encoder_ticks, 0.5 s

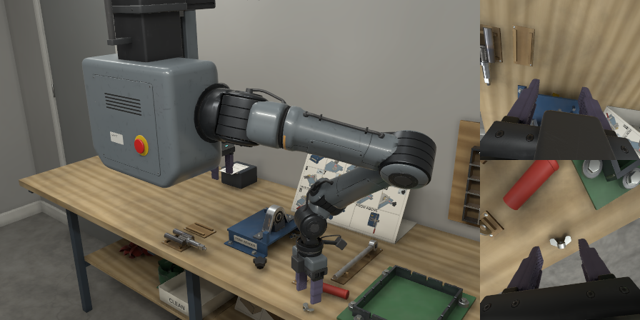R joints 70 68 -123 129 -50 -36 -17, 217 -299 51, 0 0 -100, -38 -92 0, 56. L joints 95 44 -112 105 -71 -1 -120, 462 242 187, 0 0 -100, 100 0 0, 63. Torso joints 567. Base. Camera -702 -908 818, 70 63 -34, 67 -75 -3
2850,2817,647,3521,1478,1640,1854,56,3126,2549,775,3240,1238,2034,685,63,567,0,0,2048

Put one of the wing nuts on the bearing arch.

2786,2777,639,3443,1567,1633,1800,56,3126,2549,775,3240,1238,2034,685,63,568,0,0,2048
